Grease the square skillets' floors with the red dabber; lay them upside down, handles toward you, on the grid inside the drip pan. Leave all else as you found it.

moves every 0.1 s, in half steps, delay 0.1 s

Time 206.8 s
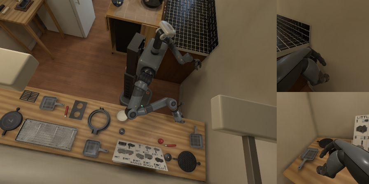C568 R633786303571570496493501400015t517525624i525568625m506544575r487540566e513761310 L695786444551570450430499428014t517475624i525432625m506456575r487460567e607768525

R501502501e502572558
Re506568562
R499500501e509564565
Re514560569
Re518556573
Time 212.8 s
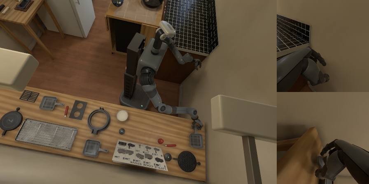C568 R686829289495577436596486476029t517515624i526578625m506544575r487540566e578773327 L695786444550570450430499428014t517475624i525432625m506456575r487460567e607768525

hold
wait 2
Rt500506500i500495500
hold
Ri500495500
Rt500504500i500495500
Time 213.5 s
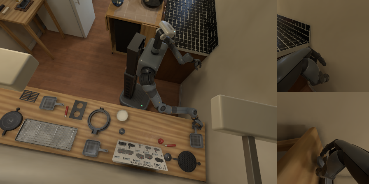C568 R686828289495577436596486476023t517520624i526573625m506544575r487540566e578773327 L695786444551570450430499428014t517475624i525432625m506456575r487460567e607768525

Rt500504500i500495500
Rt500504500i500495500
Rt500504500i500495500
Rt500499500i500495500
Ri499494500
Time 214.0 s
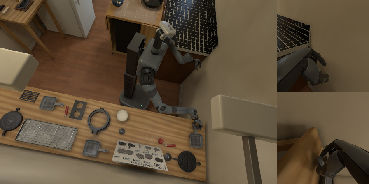C568 R686828289495577436596486476015t517523624i525566625m506544575r487540566e578773327 L695786444551570450430499428014t517475624i525432625m506456575r487460567e607768525

Ri499494500
Ri499494500
Ri499494500
Ri499494500
Rt501513497i499488495m500500499r500500499
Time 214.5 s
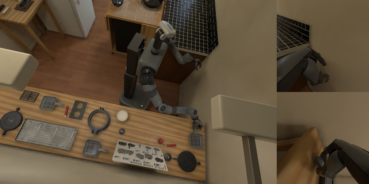C568 R686828289495577436596486476013t517521624i524558626m506544575r487540566e578773327 L695786444551570450430499428014t517475624i525432625m506456575r487460567e607768525

Rt502523494i498480490m500500497r500500497
R497500497t503529491i498475486
R499490496t503521495i499482491m500500497r500500497
R498470493m500500497r500500497
R498450487t503524493i498479490m500500497r500500497
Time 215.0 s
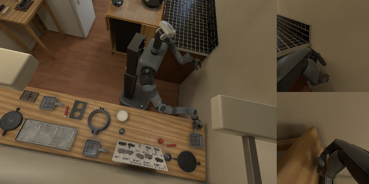C568 R686827288495577436596486475010t516524623i524556624m506544571r487540563e577773327 L695786444550570450430499428014t517475624i525432625m506456575r487460567e607768525

R500432480t504528491i498476487m500500497r500500497
R498426473t504531489i498473485m500500497r500500497
R497426466t505534488i497470483m500500497e492474468
R497430458t506535487i498469481m500500497r500501498e494470469
R496432449m500500497e495472473
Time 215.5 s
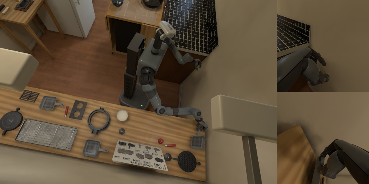C568 R685809281495577436596486476009t514525623i524556624m506544566r487540558e575768320 L695786444550570450430499428014t517475624i525432625m506456575r487460567e607768525

R495440445m500501498r500501499e498472476
R496446441t507530487i498476485m500501498r500501499
R496444435t503526489i498480489r500501499
R493454432i498480488r500501499
R492462431t506527488i499480488
